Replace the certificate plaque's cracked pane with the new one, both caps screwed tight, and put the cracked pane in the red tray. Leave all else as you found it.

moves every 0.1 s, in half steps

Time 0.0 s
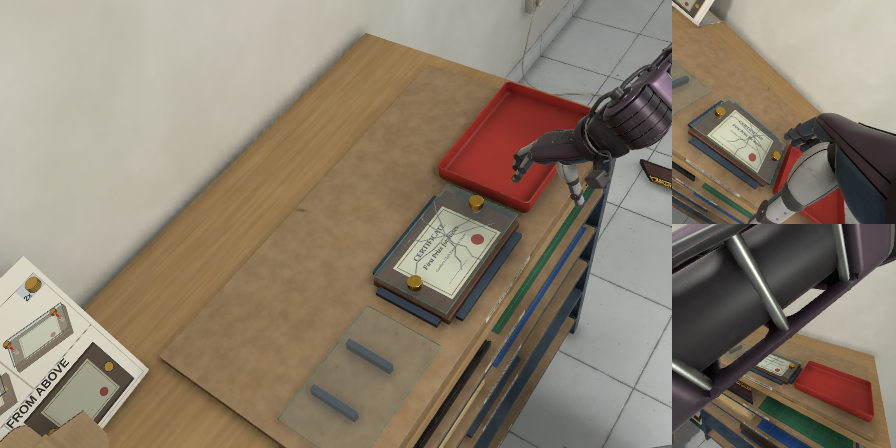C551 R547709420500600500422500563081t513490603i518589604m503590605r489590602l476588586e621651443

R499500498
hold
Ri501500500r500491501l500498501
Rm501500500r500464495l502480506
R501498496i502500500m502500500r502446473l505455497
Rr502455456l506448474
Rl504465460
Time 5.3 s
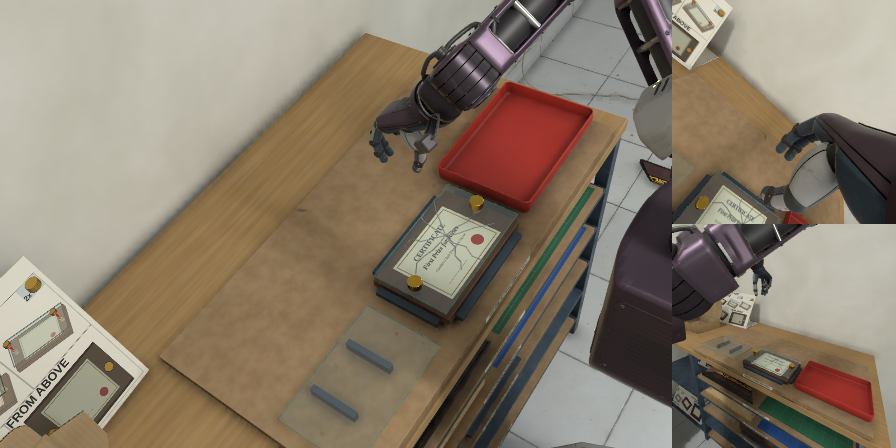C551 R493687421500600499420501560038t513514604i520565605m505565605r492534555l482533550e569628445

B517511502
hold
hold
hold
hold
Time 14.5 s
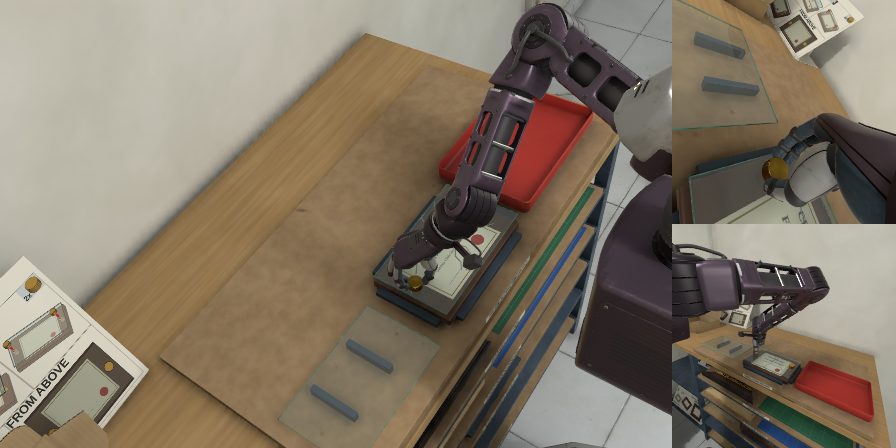C551 R495760418500600501400500497020t513522604i520555605m505555605r491536548l482534544e551672457

Rt500507498i499495499
R501498498498500499500t500506499i499497499m500498499
Rt499504499r500499501l500500501
Ri499498499r500499502l500500502
Ri499497499r500499503
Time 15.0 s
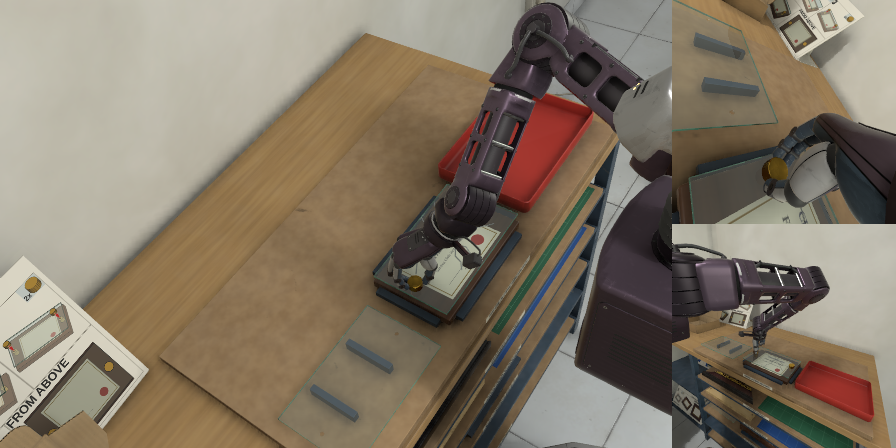C551 R495760418500600500400500497021t513521604i520556605m505555605r491535549l482534545e552672457

R501498498500504500500t500502500i500498500m500499500r500500501l500500501
R501498498500510500500t500501500i501500500m500500501r500500499l500500499e509516505
R499500498499536502500t500498500i500502500m500502500e515546506
R499500498500576500500t500496500i500504500m500504500e504574499
R501500498501606498500t500494500i499507500m500507500r500500501l501500501e466564480
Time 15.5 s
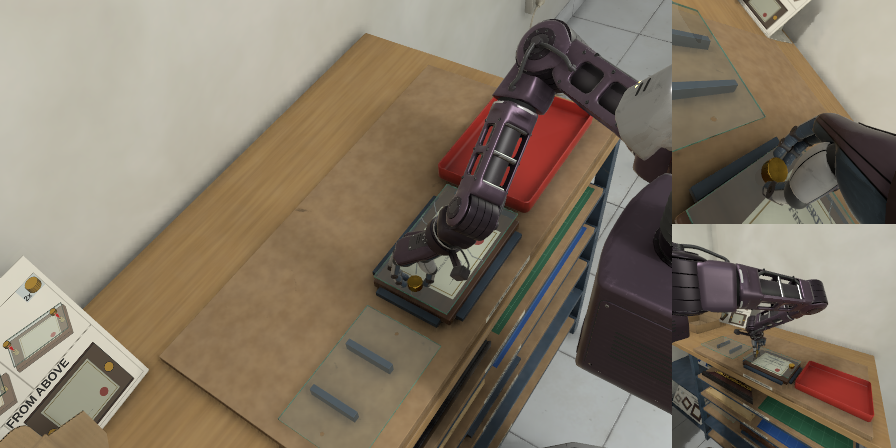C551 R495760418500600499406501534027t513518605i520558606m505558605r491535549l482534544e553680458

R501500496501616498500i500505500m500506500r500499502l501499502e421522456
R498502493502618499500t500498500r500498503l501499503e374458423
R497500495502620499500r500498503l500499503
R498496501504618499500t500501500r500499503l500499502
R501494502504620499500l500499502e418450409
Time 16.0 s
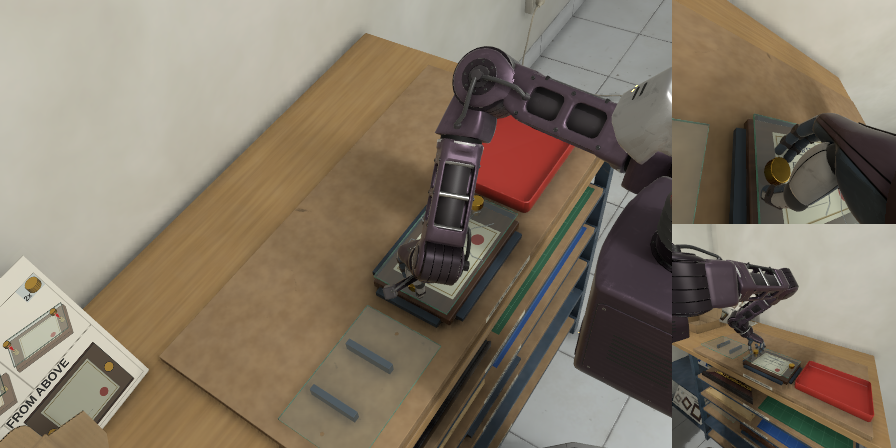C551 R495761418500600499481501598034t513515605i520562605m505562605r492533553l482533548e528674440

R502496501502620499500l500500501e438468421
R501496498502620501500r500500501l500500501e459486442
R499498498502620501500l500500501e471498456
R499498498501620498500r500501501e479504467
R499498498500616500500e485510479
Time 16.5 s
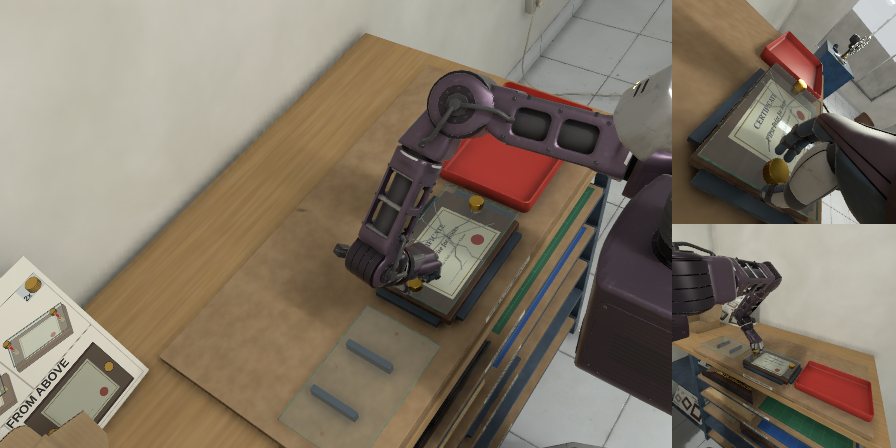C551 R495760418500600500576500565034t513516605i520562605m505562605r492533555l482532550e518670426

R501498498500618500500r500501501e497510495
R501500498500618500500e504516507
R501498498500616500500
R501498498500616500500
R502500499498618499500e543524560
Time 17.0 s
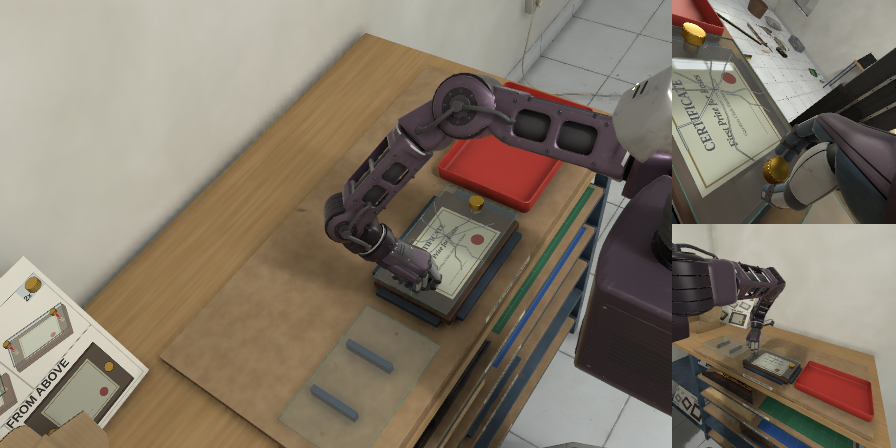C551 R494760418500600501594500467034t513516605i520562605m505562605r492534555l482532550e520674430

R502500499498616501500e559528576
R502500499499618502500e572524582
R502498499500616500500
R501498498500616500500e585508571
R501498498499618502500
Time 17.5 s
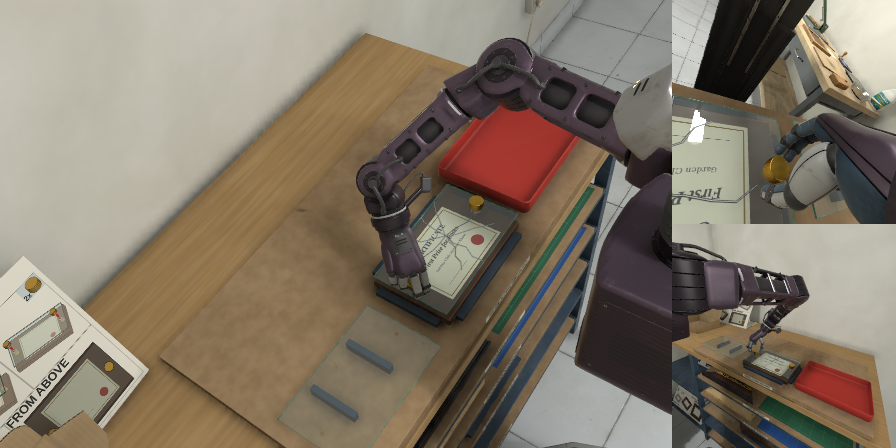C551 R495760418501600501519500402034t513516605i520562605m505562605r492534555l482532550e537678448

R501498496499618502500
R501496496499618502500
R500498494499616502500
R499496496499592504500
R501496496499548502500
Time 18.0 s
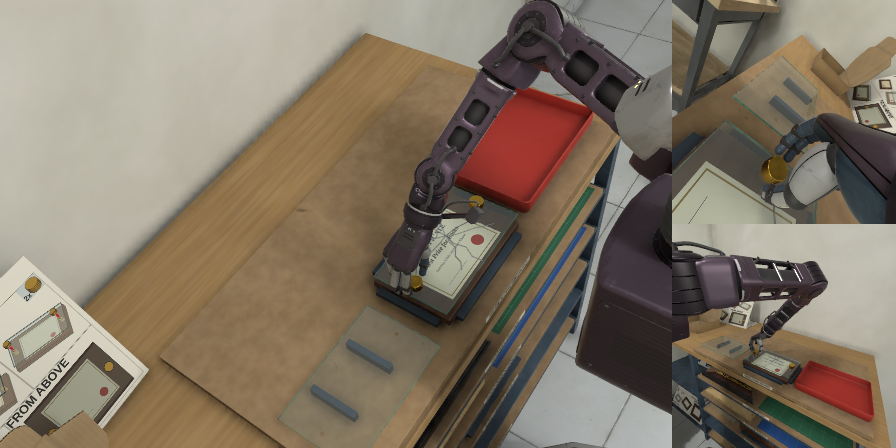C551 R494760418500600500432500426034t513516605i520562605m505562605r492534555l482532550e549669456

hold
hold
hold
hold
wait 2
R503500497
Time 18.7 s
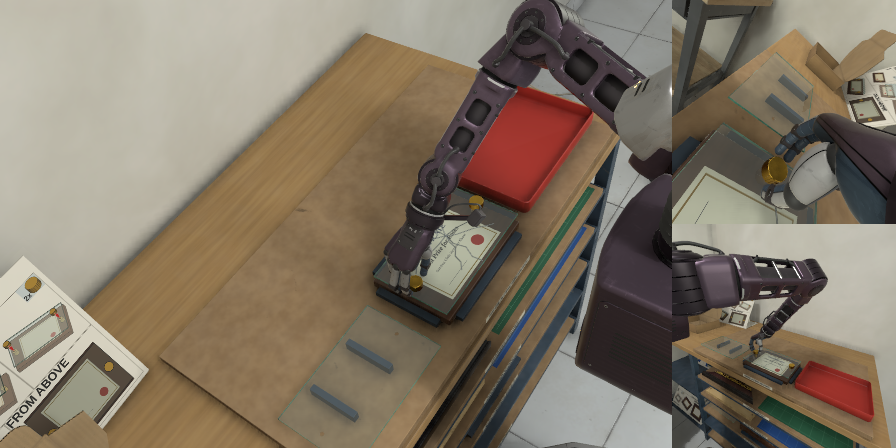C551 R495760418500600500431500428034t513516605i520562605m505562605r492534555l482532550e549667455

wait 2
R499498498
hold
Rt500506500i500494500m500495500
hold
R501500496502498501500t500506500i500494500m500495500
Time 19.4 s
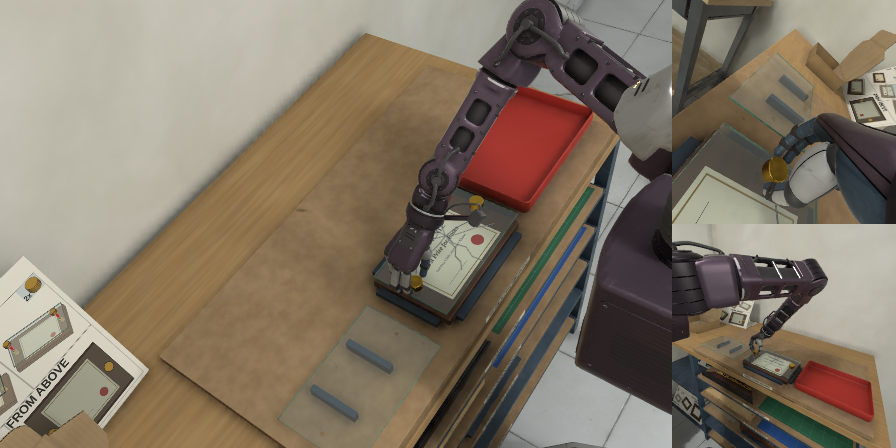C551 R495760418500600500431500428027t513520605i520558606m505559605r492534555l482532550e549667455

Rt500504499i499497499m500498499
R499500496500492500500t501517495i499491498m500492497r500500499l501501499
R499498498500486500500t503528488i498486495m499486494r500500497l501500498
R499498498500462500500t502525491i499488497m499489496
R499498498500424500500i498488496l501500498
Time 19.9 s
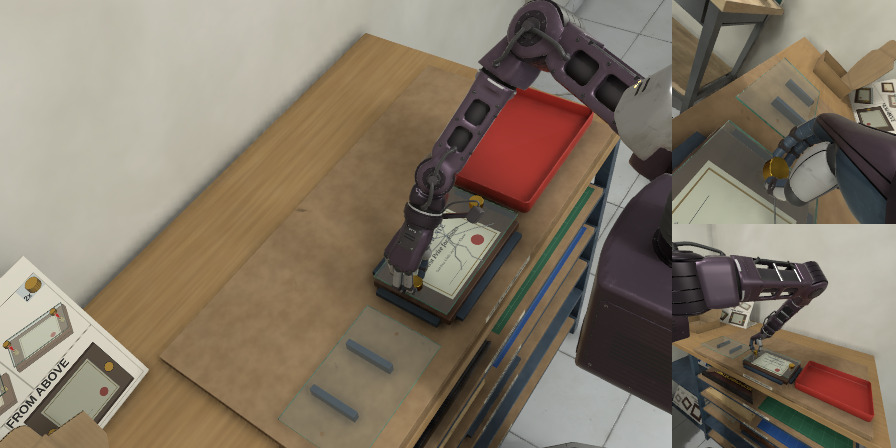C551 R495760418500600500441500419019t514524604i520555605m504555604r492534553l482533548e550670456

R499498498500394500500r500500498l501500498
R499498498500382500500t501522492i498489497m501491497r500500498
R499498498500380500500t501519493i499491497m501493497r500500498l500500498e432526455
R499498496500382500500t500514496i499493498m501495498r500500498l500500498
R501498496500384500500t499510497i499495498m500496498r500500498
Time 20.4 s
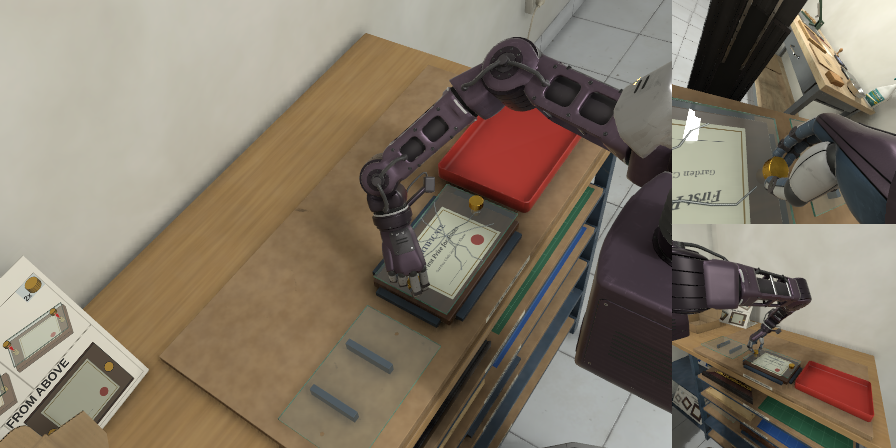C551 R495760418500600500535500406019t514524604i520556605m505556605r492534551l483533545e538680448

R501500496500382500500t499507498i499496499m500497499r500500498l500501498e431506438
R501500496502382501500t499507498r500501498e421472422
R501498496502380499500t499510498i499495499m500496499e420450412
R501498498502380499500t500517495i499492498m500493498l500501500e436450414
R501498498502380499500t501521493i499490497m500491497r500501499l500501500
